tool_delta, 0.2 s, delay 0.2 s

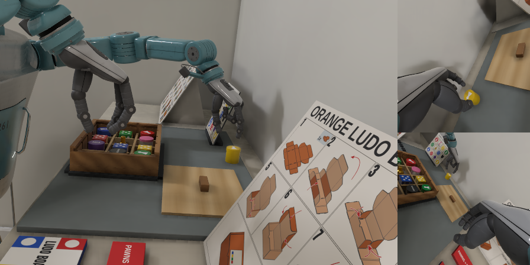R -147 162 586, 0 100 -1, 91 0 41, 22, tips 15 29 124, 21 65 125, 4 65 125. L 96 246 963, -2 100 0, -90 -1 44, 18, tips 15 -33 125, 21 -92 126, 5 -40 64. Base. Camera 347, 3 26 96, 99 -10 0

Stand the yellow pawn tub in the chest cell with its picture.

R500500500500500500500t500500500i500500500m500500500 L488488516502499500501t500500500i500500500m500501500 B500500500
